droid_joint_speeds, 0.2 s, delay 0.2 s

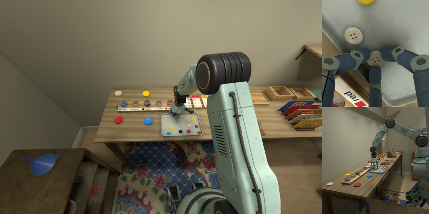R joints -4 43 97 -1 32 -111, 504 34 19, 0 0 -100, -43 91 0, 21, tips 0 -17 147, 15 9 147, -18 10 147. Torso joints 272. Base. Camera 47 201 734, 61 -7 -79, -12 -99 0

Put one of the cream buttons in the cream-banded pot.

[0.00, 0.00, 0.00, 0.00, 0.00, 0.00, 1.00, 0.000, 0.009, -0.002, -0.007, -0.004, -0.002, 0.000, 0.000, 0.000, -0.001, 0.000, 0.000, 0.00]
